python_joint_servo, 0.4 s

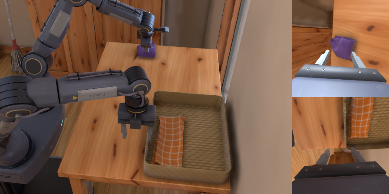R joints -2 34 20 69 -30 86 -68, 539 -167 961, 0 0 -100, 100 2 0, 70. L joints 7 30 -13 81 -53 63 8, 497 509 886, -3 57 -82, 3 -82 -57, 71. Torso joints 392. Base. Camera 636 -846 1742, -8 74 -67, 99 11 1
right.servo_j([-0.037, 0.599, 0.343, 1.207, -0.524, 1.499, -1.181])
right.gripper.move(0.070)
left.servo_j([0.128, 0.527, -0.224, 1.421, -0.933, 1.099, 0.144])
left.gripper.move(0.071)
torso.move(0.392)
base.move(0.000, 0.000, 0.000)

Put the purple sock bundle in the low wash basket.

left.servo_j([0.126, 0.531, -0.226, 1.429, -0.936, 1.092, 0.157])
